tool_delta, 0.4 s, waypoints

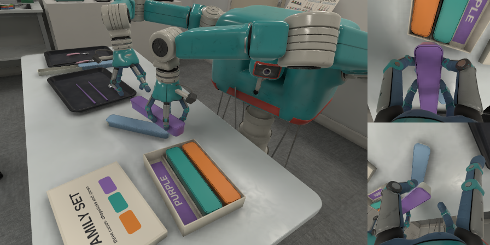R -151 336 661, 16 97 -17, 72 0 70, 60, tips 0 -37 123, 92 0 112, 0 37 123, -97 0 108. L -27 363 535, 1 100 0, -1 0 -100, 57, tips 0 35 122, 35 0 122, 0 -35 123, -35 0 122. Base. Camera 455, 3 57 82, 100 -6 0

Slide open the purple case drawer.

R490501504500496500501i504500497m500500500r500500500 L500500499500500500485t500479493i469500488m500531487r531500488 B500500500
